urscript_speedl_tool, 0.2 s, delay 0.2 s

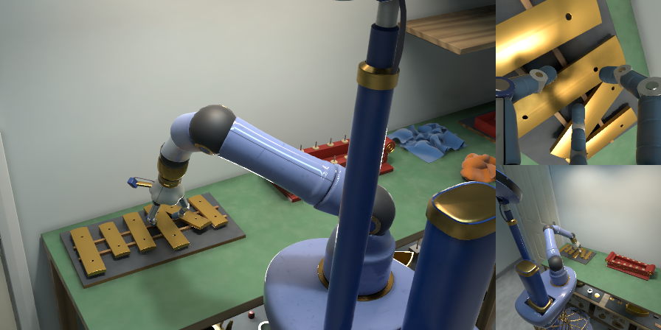R -199 986 1339, -20 93 30, 49 -17 86, 55, tips 0 -37 146, 31 18 146, -30 18 146. Base. Camera 1042, 2 52 85, 100 -4 0

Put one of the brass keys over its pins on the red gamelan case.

speedl(in_tool([-0.008, -0.004, 0.029, 0.00, 0.00, 0.00]), a=5)
rq_move(160)
set_thumb([0.000, 0.019, -0.001])
set_index([-0.020, -0.011, -0.001])
set_middle([0.018, -0.010, -0.002])
set_base([0.000, 0.000, 0.00])
